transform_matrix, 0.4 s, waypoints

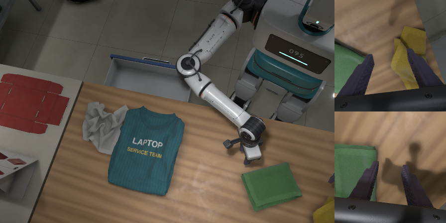R 458 34 920, 11 12 -99, -72 -68 -16, 47. L 383 375 974, 11 9 -99, 2 100 9, 68. Base. Camera 742 -12 2072, -22 -27 -94, -55 83 -10
right matrix: 0.689 -0.716 0.112 0.458 -0.725 -0.678 0.118 0.034 -0.009 -0.162 -0.987 0.920; gripper: 0.047
left matrix: -0.994 0.015 0.107 0.383 0.025 0.996 0.091 0.375 -0.105 0.093 -0.990 0.974; gripper: 0.068
base: 0.000 0.000 0.000

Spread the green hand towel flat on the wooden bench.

right matrix: 0.729 -0.668 0.151 0.430 -0.684 -0.711 0.162 0.137 -0.001 -0.221 -0.975 0.882; gripper: 0.052
left matrix: -0.994 0.015 0.107 0.383 0.025 0.996 0.090 0.375 -0.106 0.092 -0.990 0.974
